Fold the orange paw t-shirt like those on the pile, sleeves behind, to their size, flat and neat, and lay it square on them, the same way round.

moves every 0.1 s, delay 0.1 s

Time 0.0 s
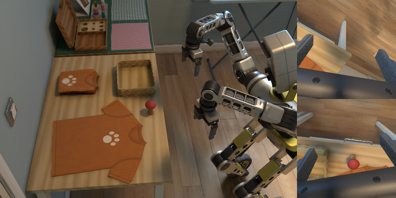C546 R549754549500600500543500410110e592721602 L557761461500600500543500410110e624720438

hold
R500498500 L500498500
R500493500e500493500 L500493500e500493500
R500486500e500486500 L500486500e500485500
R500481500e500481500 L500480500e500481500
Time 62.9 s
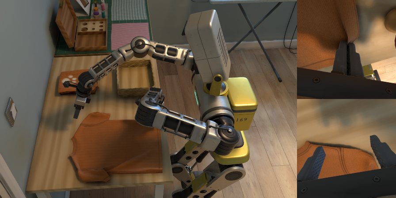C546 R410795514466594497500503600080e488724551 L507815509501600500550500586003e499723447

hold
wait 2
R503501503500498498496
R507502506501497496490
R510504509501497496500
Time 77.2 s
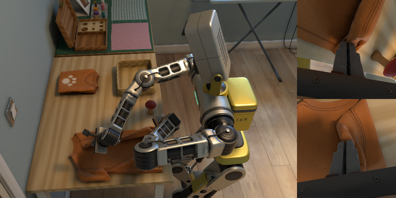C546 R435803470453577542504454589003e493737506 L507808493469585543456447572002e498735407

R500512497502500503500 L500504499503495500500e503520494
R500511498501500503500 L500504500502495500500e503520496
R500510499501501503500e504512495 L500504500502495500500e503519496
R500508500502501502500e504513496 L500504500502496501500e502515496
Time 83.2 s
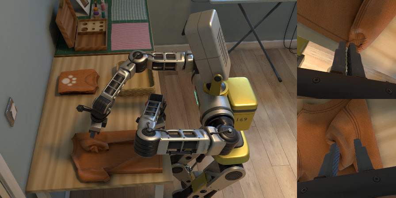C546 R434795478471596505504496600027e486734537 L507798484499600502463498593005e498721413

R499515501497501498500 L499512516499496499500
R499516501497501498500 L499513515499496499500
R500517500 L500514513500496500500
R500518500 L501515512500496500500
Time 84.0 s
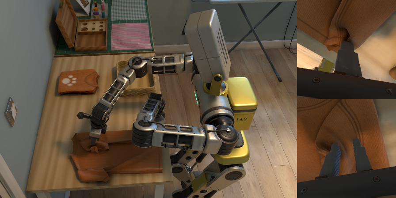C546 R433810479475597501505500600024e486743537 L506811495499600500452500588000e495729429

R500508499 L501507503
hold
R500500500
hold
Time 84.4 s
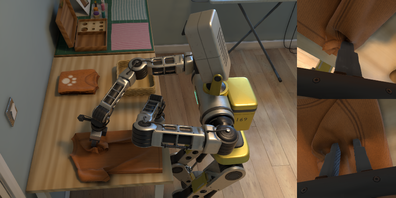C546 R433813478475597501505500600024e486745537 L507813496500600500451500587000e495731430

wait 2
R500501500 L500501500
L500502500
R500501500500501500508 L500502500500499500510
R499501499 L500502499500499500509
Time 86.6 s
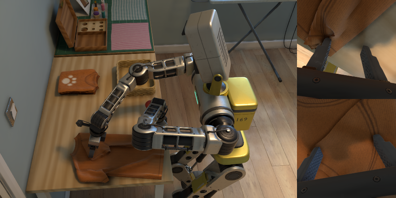C546 R433814471475597502506500600098e487746528 L509814491500600500450500587059e495731427

R499500495500500501508 L502502496500500500507
R499501495 L502502496
R499502496 L502502496
R499501497 L502502497
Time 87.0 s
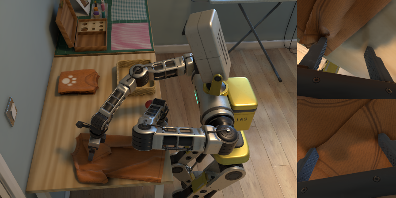C546 R433814469474597502506500600106e487746526 L510814490499600499451500587066e495731426

hold
hold
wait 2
L499501502
L497502505
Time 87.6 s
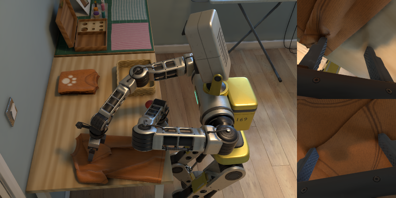C546 R433814469474597502506500600106e488746525 L511814489499600499451500587066e495731425

L496502508
L496501509
L496502509
L496502508
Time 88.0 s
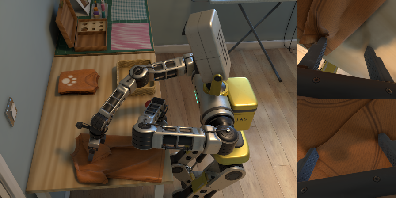C546 R433814469474597502506500600106e488746525 L509814492500600499451501587067e495731427

L496501508
L496501508
L496502509
L496502509
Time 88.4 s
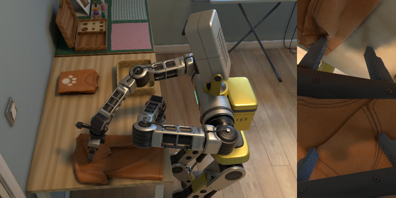C546 R433814469474597502506500600106e488746525 L508814495500600499450501587067e495732430

L496501508
L496502508
L497502506
hold
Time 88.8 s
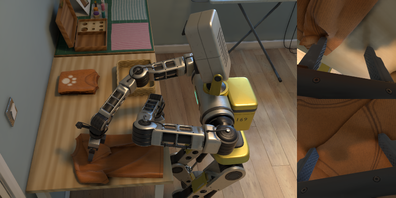C546 R433814469474597502506500600106e488746525 L506814498500600499450501587067e495733432

L499502502502500500500
hold
hold
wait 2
R500494500499500500497 L499495501501500501497
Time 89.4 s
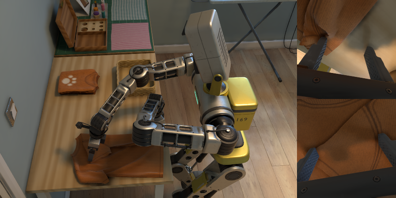C546 R433814469474597502506500600106e488746525 L506814498500600499450501587067e495733432

R500486500499500500493 L499488501501501501494
R500482500 L499484500502501500500
R501482500 L500483499502501500500
R501483502 L499484498501502500500
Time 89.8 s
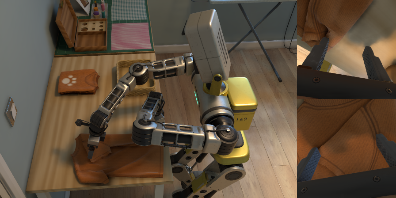C546 R433809468474597501505501600099e487744527 L506810498500600500451499587061e495731431

R502485504500500499493 L499486496500503500496
R502486507 L499486493500503500500
R502487510500499498495 L499486489500503500497
R503487514 L498487485500503500500
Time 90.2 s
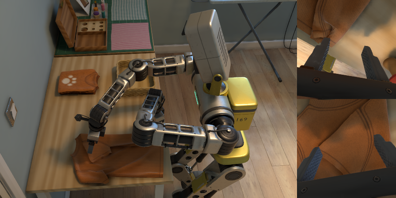C546 R433802470475597501505501600092e486740530 L506803496500600501454499589057e496727427

R504487517499499499494 L497487482500503500497
R504487519499499499500 L496487479500504500500
R505489521499499498494 L495488477500504500497
R506490521 L494490474499504500500
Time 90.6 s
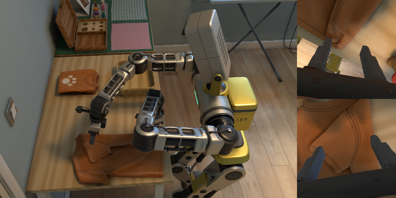C546 R435796478477597499504502600081e486736539 L505797489499600502459498591051e497723418

R506491521500499498494 L494491473499505500500
R507492518500499498500 L494493474500505500500
R509494514500499498496 L493494475500504499497
R511495513500499497500 L492495474500504499500
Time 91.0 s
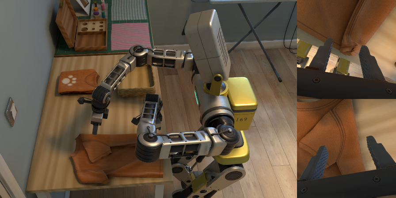C546 R438792486479598498502502600069e487734549 L502793477499600502466498594048e500721406

R513496513500499497495 L490495472500504500500
R516496512500499497500 L489496470499503500500
R518496511501499497496 L488497470499504500500
R520496511501499497500 L486497469500504500500
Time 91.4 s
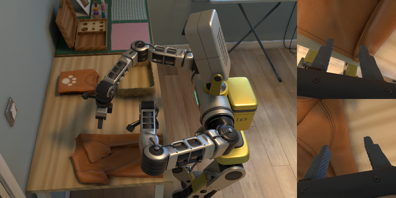C546 R443790492483599498501502600060e488733556 L498791465500600501471499596045e505721394

R522497511500499497495 L484497469500504500497
R523498510500499497500 L483497470500504500500
R524498509501499497495 L482497472499504500500e514499483
R525498507501498497500 L481498475499504500500
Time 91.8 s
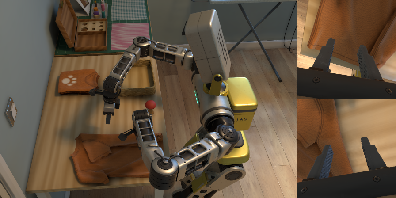C546 R453788497487599498499502600051e490732563 L491790451500600502477498597042e513723382

R526499505500498496500 L480499478500504501500
R526500502500499496500 L478500481500503501500
R528500499501499497495 L475501483500503501500
R531501494501499497500 L471501485500503501500
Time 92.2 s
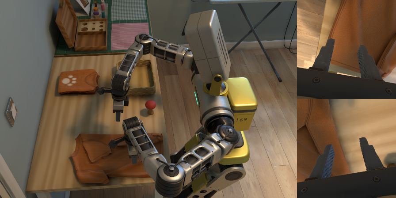C546 R464788499492600499497501600046e492732568 L482789441500600501483499599042e517723378

R533502489500499497497 L469501485499502502500
R535502484500498498500e496498490 L467502486499502502500
R535502481500498498500e495495487 L465502487500502502500
R534503479500499497500e493499480 L466503488500502502500
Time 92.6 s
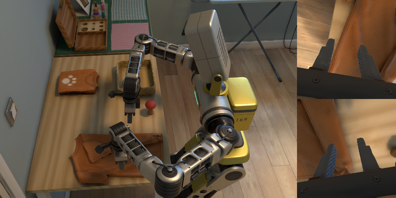C546 R479788495495600499495501600038e491732567 L469790434498600501487499599042e515725378

R532503477500499497495e493500477 L467503490500502501500
R528503476500499498500e493501475 L470503493500502502500e490502512
R524503476500499498500e493502474 L473503494499502502500e492501511
R520503476500499498500 L476501496499502502500
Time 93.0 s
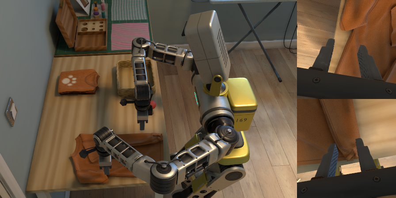C546 R493790485498600500494500600033e488731557 L455791430497600501490498600042e511727383

R516505477 L480504498500502502500
R513505476500501499500 L482504499
R512505475 L484504499500501502500
R512506475 L485504499499501503500
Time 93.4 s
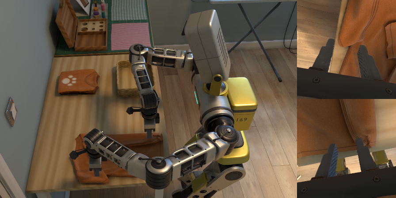C546 R500791474500600500493500600033e486732545 L445792428494600501493499600042e508728388

R511507474500501500500 L485505499
R510507474 L486505500500501502500
R508508474499501500500 L488505500500501502500
R507508474499501500500 L490505500500501502500
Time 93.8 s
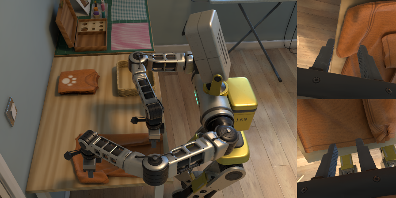C546 R505794463500600500495500600033e486734532 L439794428491600500494499600042e505730391

R507507475500501500497 L491505500500501502500
R506507476 L491504500
R505508476 L492504501500501501500
R504507478499501500500 L494505501500501502500
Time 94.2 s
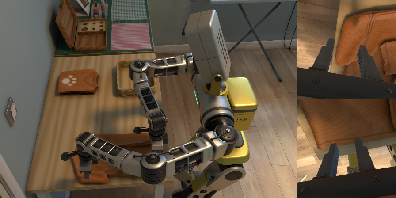C546 R509797452501600500496500600030e488736521 L434796428489599500496499600042e503732394

R503506479 L495505500
R502506480 L496504501499500501500
R502506483 L496503501
R501503491 L498502501500501501500
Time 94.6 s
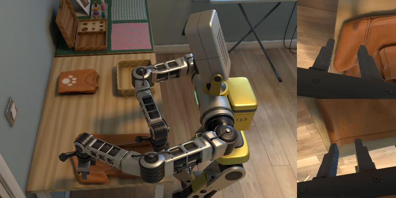C546 R510800442501600500497500600030e491738512 L432798428487599500497499600042e502733396

R500501497
L500500500500500500500
hold
hold
